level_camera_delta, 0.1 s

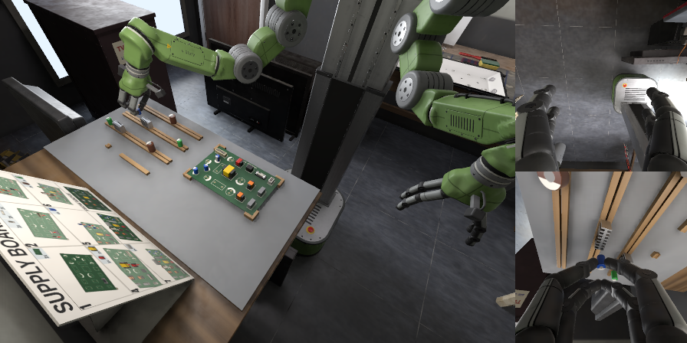R -389 486 679, -41 90 11, -27 0 -96, 6, tips 19 -11 146, 18 12 146, -18 5 145, -18 -5 145. L 437 461 274, 0 100 0, -82 0 57, 126, tips 18 74 147, 18 -74 147, -18 -74 147, -18 74 147. Base. Camera 579, 4 76 65, 100 -5 0

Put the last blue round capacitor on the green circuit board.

R526500474500462499494t500521489i500470483m500473482r500528482 L500500500 B500500500
